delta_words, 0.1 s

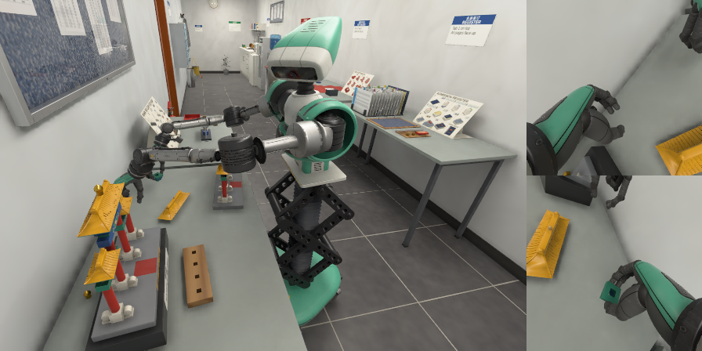R -479 598 1023, -1 100 1, -54 0 -84, 34, tips 14 23 124, 24 72 125, 6 72 125, -10 43 56, -22 42 51. L -466 556 766, 0 100 -1, 99 0 -13, 31, tips 15 -24 124, 24 -70 126, 6 -70 125, -10 -41 66, -21 -39 60. Base. Camera 672, 2 50 87, 100 -3 0

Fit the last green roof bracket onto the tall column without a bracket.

R right 0 close 15t501515496i499492498m501492497r500500500l500500500 L right 0 open 1t500500500i500500500m500500500r500500500l500500500 B484490500
